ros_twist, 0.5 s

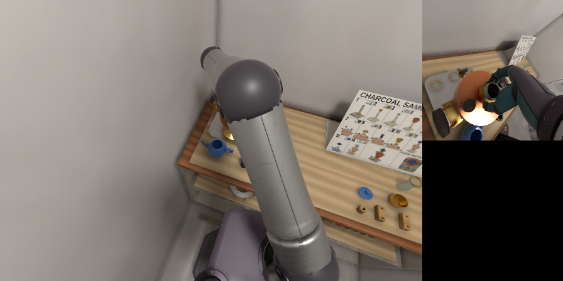R 569 269 263, 0 0 -100, 56 -83 0, 52, tips 15 12 124, 24 79 125, 6 79 125, -10 42 56, -22 42 51. Base. Camera 7 180 857, 48 18 -86, 35 -94 0

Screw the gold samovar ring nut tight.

twist: {linear: {x: 0.000, y: -0.002, z: 0.000}, angular: {x: 0.01, y: 0.01, z: 1.42}}
gripper: {position: 0.068}
thumb: {thumb_x: -0.002, thumb_y: -0.034, thumb_z: 0.002}
index: {index_x: 0.001, index_y: 0.024, index_z: 0.001}
middle: {middle_x: 0.000, middle_y: 0.026, middle_z: 0.003}
ring: {ring_x: 0.002, ring_y: -0.004, ring_z: 0.010}
little: {little_x: 0.001, little_y: -0.004, little_z: 0.010}
cmd_vel: {linear: {x: 0.000, y: 0.000}, angular: {z: 0.000}}
